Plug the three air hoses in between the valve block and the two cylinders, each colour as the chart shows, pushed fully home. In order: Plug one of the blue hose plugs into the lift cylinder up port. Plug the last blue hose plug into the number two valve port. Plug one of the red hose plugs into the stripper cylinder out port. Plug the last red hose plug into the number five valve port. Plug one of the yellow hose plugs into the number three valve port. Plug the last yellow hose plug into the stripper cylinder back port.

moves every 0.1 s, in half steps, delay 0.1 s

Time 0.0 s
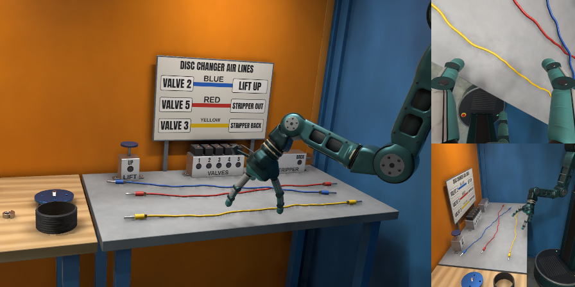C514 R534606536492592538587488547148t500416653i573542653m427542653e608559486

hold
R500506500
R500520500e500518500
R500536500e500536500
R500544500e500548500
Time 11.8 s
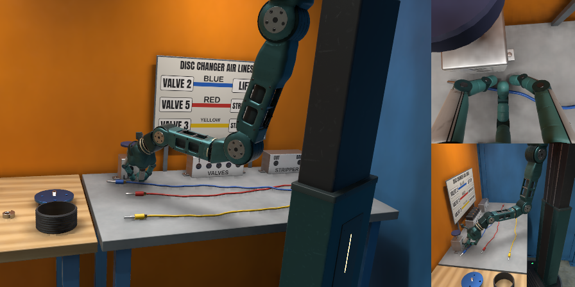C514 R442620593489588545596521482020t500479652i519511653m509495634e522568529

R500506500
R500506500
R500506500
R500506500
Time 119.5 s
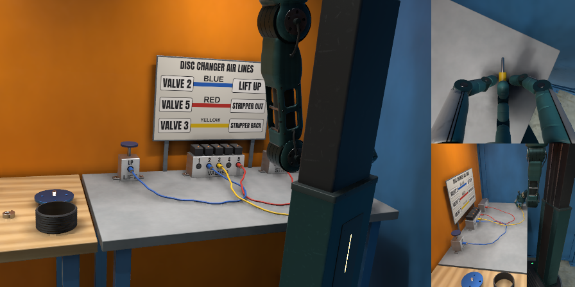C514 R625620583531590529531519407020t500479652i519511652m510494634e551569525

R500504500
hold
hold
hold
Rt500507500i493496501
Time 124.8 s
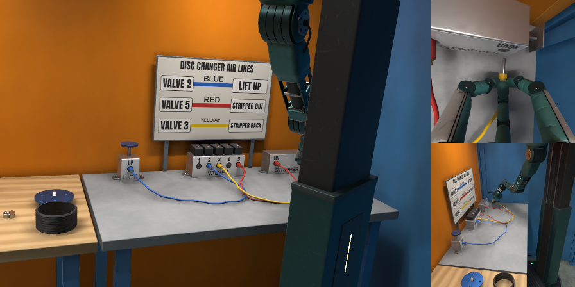C514 R599611644513587548599489493011t500485652i512507652m510494634e570552563

hold
hold
hold
R498498505500496500500
R496498513497494499500
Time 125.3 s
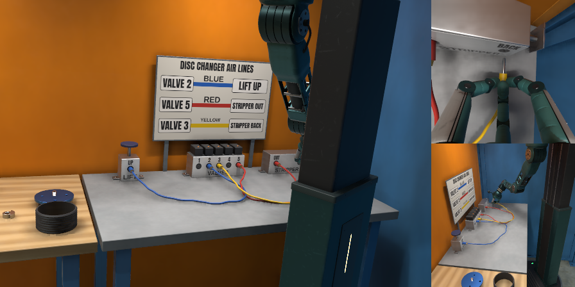C514 R598612645513587548599489493011t500485652i512507652m510494634e570552563

R495498516497494499500
R494498514
R494500510
R496498509
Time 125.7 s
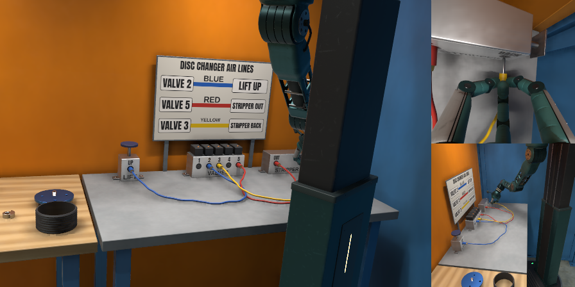C514 R597611648512587548599489496011t500485652i512507652m510494634e570549566

R496500506
R498500505
hold
hold
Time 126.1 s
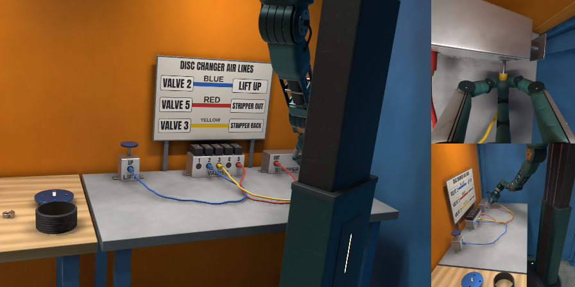C514 R597611649512587548599489496011t500485652i512507652m510494634e571548567

hold
R497500504
R496500509
R494498514
R494498514
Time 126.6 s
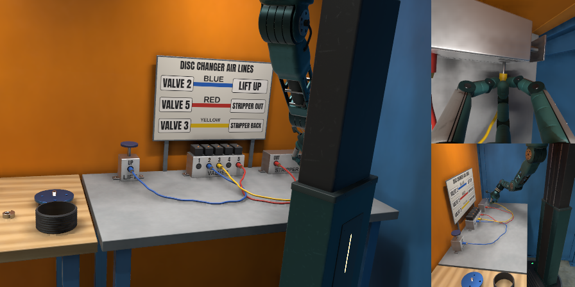C514 R596611650512587548599489496011t500485652i512507652m510494634e571547568

R496498513
R495498512
R495498512
hold
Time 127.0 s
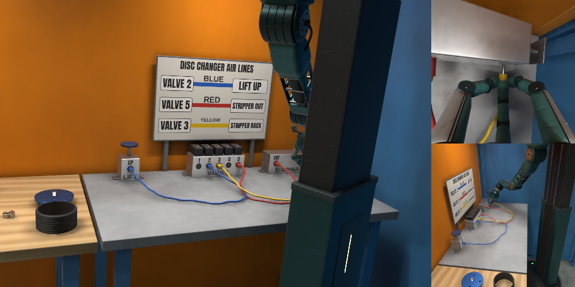C514 R596611651512587547599489496010t500485651i512507652m510494634e571546569

Rt500501502i500500501
Rt500502503
Rt500504502i500500502
R497500504t500506500
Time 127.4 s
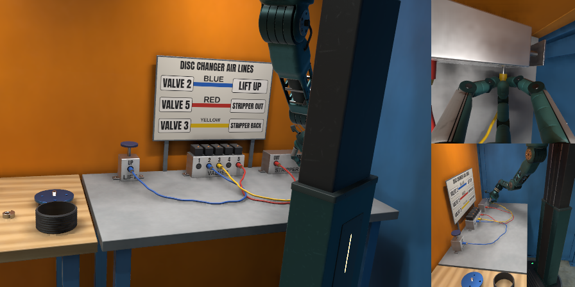C514 R596611652512587548599489496011t500485654i513508653m510494634e571546570

R498500505t500506498i498499500
R499502507t500505496i496498498
R499502507
hold
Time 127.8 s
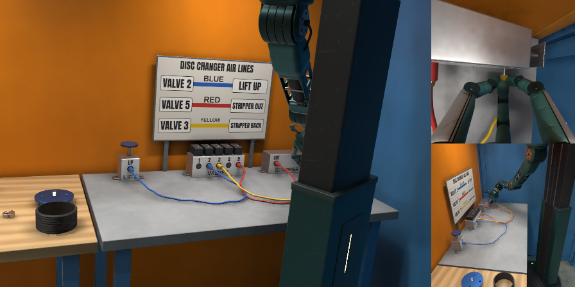C514 R595611652512587548599489496010t500487654i514508654m510494634e571546570

hold
Rt500494500i503502500
Rt500486499i506504500
Rt500489497i509505500
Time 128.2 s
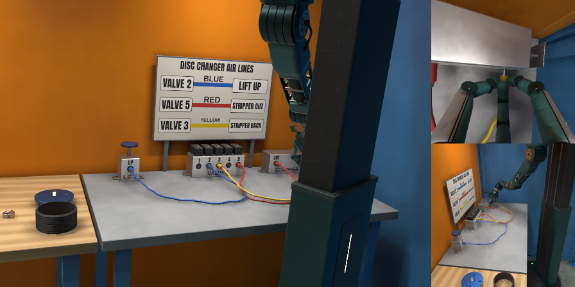C514 R595611652512587548599489496013t500484653i514508653m510494634e571546570

Rt500490499i506503500
Rt500500501i501501500
Rt500503502
Rt500505501i498499499
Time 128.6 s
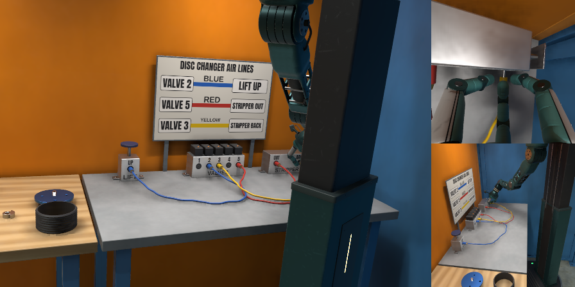C514 R595611653512587548599489496024t500474652i520512653m510494634e571545570

hold
hold
R506502486
R512506474
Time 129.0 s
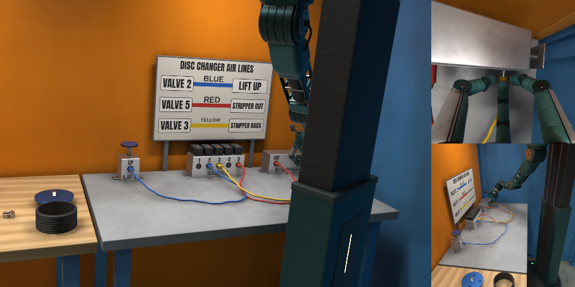C514 R595611653512587548599489496020t500478653i519511652m510494634e571546570

R512506470
R508504476
R506502486
R502504495
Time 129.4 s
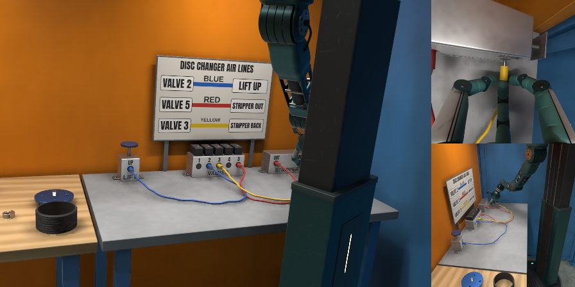C514 R597612647512587548599489496020t500478653i519511652m510494634e571549566

R500502500
hold
hold
hold
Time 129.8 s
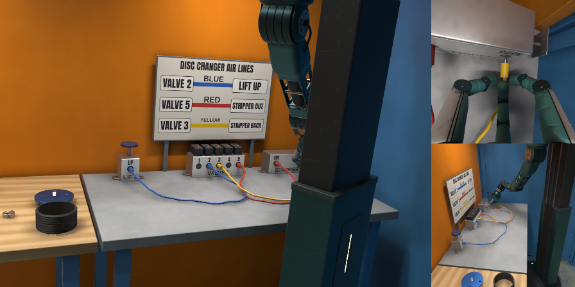C514 R598613647512587548599489496020t500478653i519511652m510494634e571549566

Rt500512500i491495500
hold
Ri491495500
hold
Rt500503500i494496499
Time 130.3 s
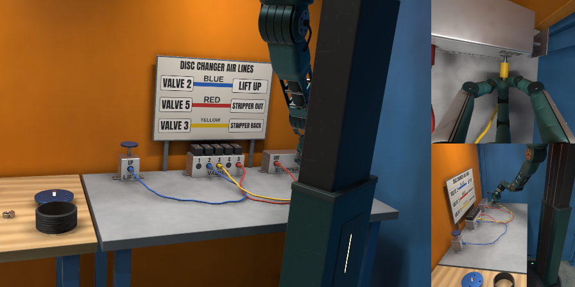C514 R598613647512587548599489496008t500488653i512507654m510494634e571549566

Rt500504499i491495497
Rt500506498i489494496
Rt500507496i487493493
Rt500508495i486492491
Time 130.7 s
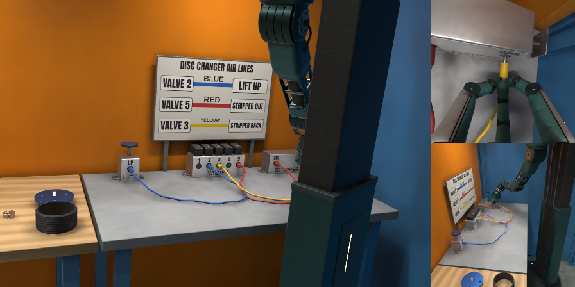C514 R598612647512587548599488496007t500489654i511506654m510494634e571549566

Rt500509494i487493492
hold
hold
R497498504
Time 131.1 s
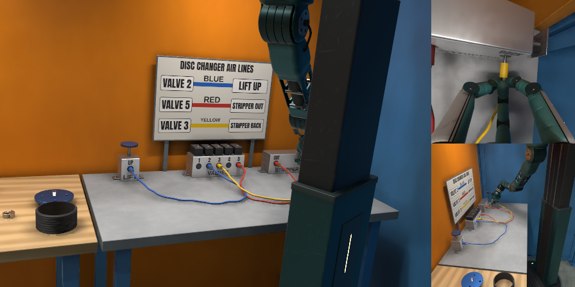C514 R598613647512587548599488496006t500489652i510506653m510494634e571549566

R496496509
R495496512
R492496515
R492496520t500501501i499499499
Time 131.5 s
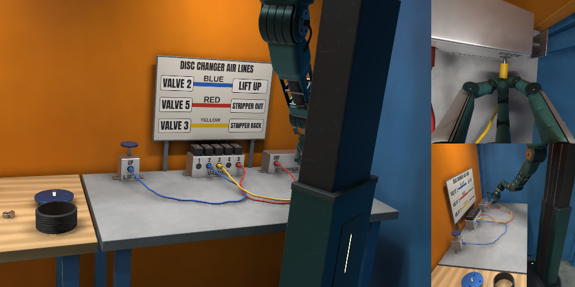C514 R597612648512587547599489496006t500489652i510506653m510494634e571548567

R491496522t500502501i498499498
R490496525i497498498
R491498522t500505499i496498497
R488496526t500507498i495497498
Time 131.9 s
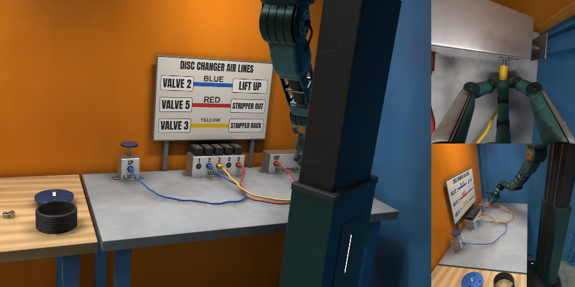C514 R597612649512588546599488496007t500488654i510506652m510494634e571547568

R486496530t500509496
R484496535
R486498530
R489498523
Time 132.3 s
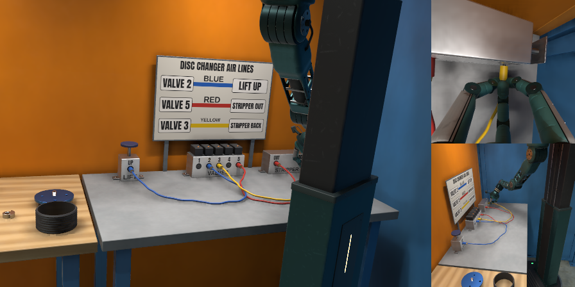C514 R596612652512588546599488495006t500488654i510506652m510494634e571545571

R491498518t500502498i499500501
R495498512t500504496i499499501
R497500504t500506494i498499501
R498500496t500508493i497498500
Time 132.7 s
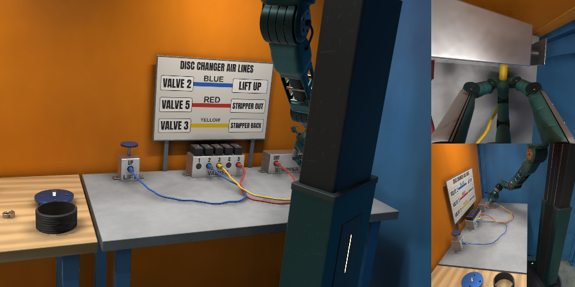C514 R596612651512587547599488496007t500487653i510506653m510494634e571546570

R500500491t500511493
R500500491t500513494i496498498
R501502493
R503502496
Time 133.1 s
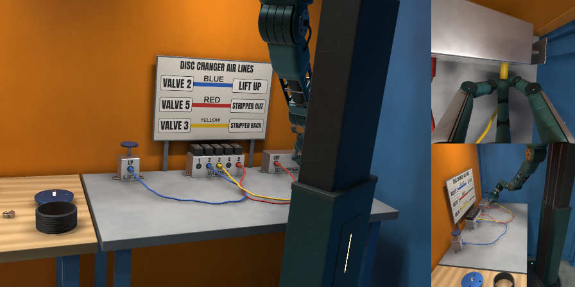C514 R596612650512587548599488496007t500491650i512507655m510494634e570547568

Rt500498503i495497497
Rt500496505i492495495
Ri491495494
Rt500488502i498499496
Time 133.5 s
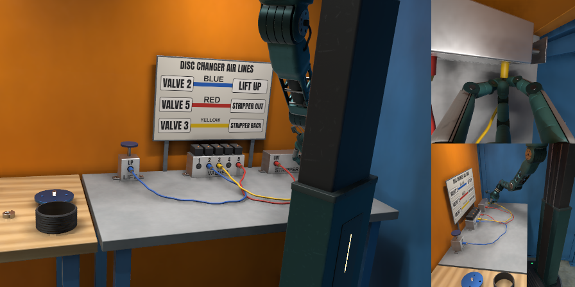C514 R596612650512587548599488496008t500488654i511507654m510494634e571547568

Rt500489498i503502499
R497500499t500490497i510506502
Rt500496496i512507504
Rt500500499i506503503
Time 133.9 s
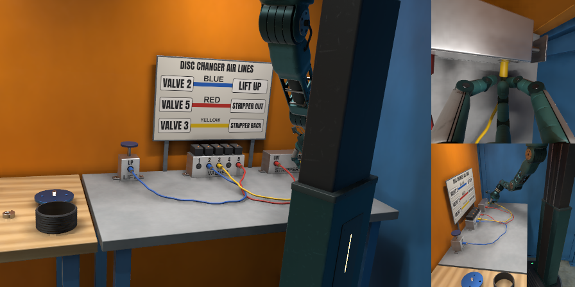C514 R596612650512587548599489496018t500477653i515509653m510494634e571547568

Rt500502500i501501500
hold
Ri499499498
hold
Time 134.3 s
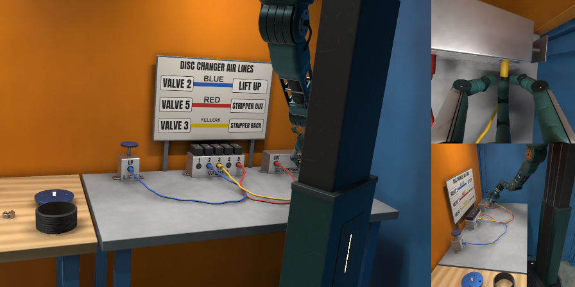C514 R596612650512587548599489496020t500478652i518511654m510494634e571547568

hold
R504480491
R508460480
R516438461
